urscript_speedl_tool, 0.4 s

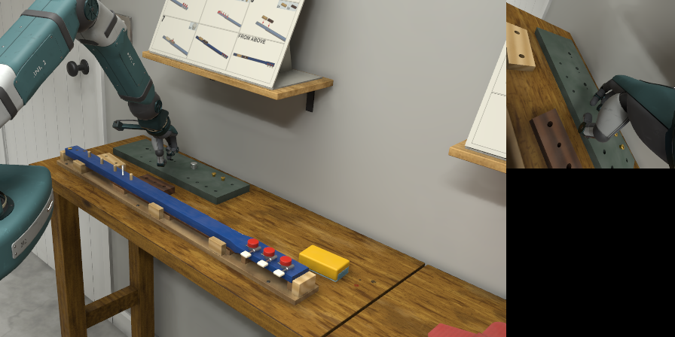R -196 629 1477, 10 99 3, 27 -6 96, 10, tips 17 29 106, 18 65 108, 6 43 74. Base. Camera 1547, 2 39 92, 100 -5 0

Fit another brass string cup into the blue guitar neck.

speedl(in_tool([-0.228, 0.012, 0.031, 0.07, 0.00, 0.32]), a=5)
rq_move(229)
set_thumb([0.000, 0.000, 0.000])
set_index([0.000, 0.000, 0.000])
set_middle([0.000, 0.000, 0.000])
set_base([0.000, 0.000, 0.000])
